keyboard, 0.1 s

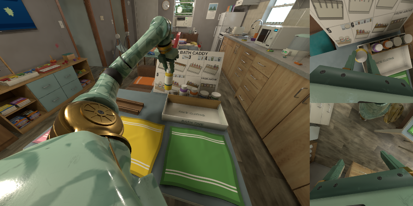R 398 195 -199, 0 100 0, -47 0 88, 110. L 80 227 592, 26 92 29, 75 0 -67, 31. Base. Head 62 38. Camera 433, 0 61 79, 100 0 0

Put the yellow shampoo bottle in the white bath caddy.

L> d8 f2 s2 x11
